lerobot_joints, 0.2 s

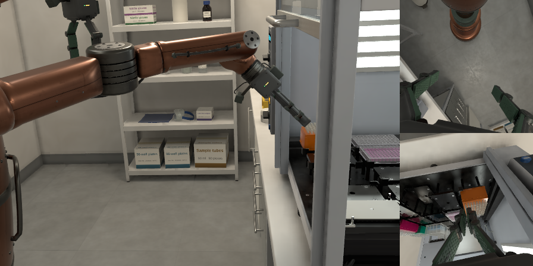R joints 106 0 113 37 61 54 -149, 926 -264 171, 51 -48 -71, 64 76 -5, 5. L joints 121 65 -86 90 -59 100 -129, 504 153 349, 0 0 -100, 0 100 0, 138. Torso joints 362. Camera 22 -922 498, 60 74 -31, 76 -64 -5
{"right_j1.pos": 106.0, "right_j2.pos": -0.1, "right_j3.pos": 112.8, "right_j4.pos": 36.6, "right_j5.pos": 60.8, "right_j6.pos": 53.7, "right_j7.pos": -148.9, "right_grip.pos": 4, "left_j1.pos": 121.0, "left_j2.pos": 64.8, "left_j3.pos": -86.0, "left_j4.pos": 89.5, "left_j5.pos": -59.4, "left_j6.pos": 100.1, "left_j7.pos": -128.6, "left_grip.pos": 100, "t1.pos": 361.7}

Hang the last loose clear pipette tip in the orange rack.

{"right_j1.pos": 105.3, "right_j2.pos": 0.0, "right_j3.pos": 112.6, "right_j4.pos": 36.1, "right_j5.pos": 60.8, "right_j6.pos": 53.4, "right_j7.pos": -148.5, "right_grip.pos": 4, "left_j1.pos": 121.0, "left_j2.pos": 64.7, "left_j3.pos": -86.0, "left_j4.pos": 89.5, "left_j5.pos": -59.4, "left_j6.pos": 100.1, "left_j7.pos": -128.7, "left_grip.pos": 100, "t1.pos": 361.7}
